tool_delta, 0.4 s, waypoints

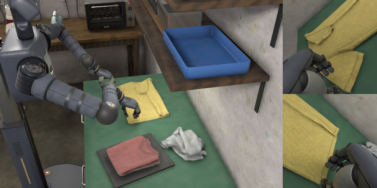R -79 1006 1281, 0 100 0, 98 0 22, 24, tips 15 27 125, 21 66 125, 4 66 126, -12 67 121, -28 68 109. L -235 1006 1562, 0 100 0, -98 0 -21, 30, tips 15 -24 124, 21 -69 125, 4 -69 125, -13 -69 122, -28 -72 110. Base. Camera 1856, -1 56 83, 100 2 0

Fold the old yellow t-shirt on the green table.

R500501520500500500501t500500500i500500500m500500500r500500500l500500500 L514507520500500500499t500499499i500500500m500500500r500500500l500500500 B500500500
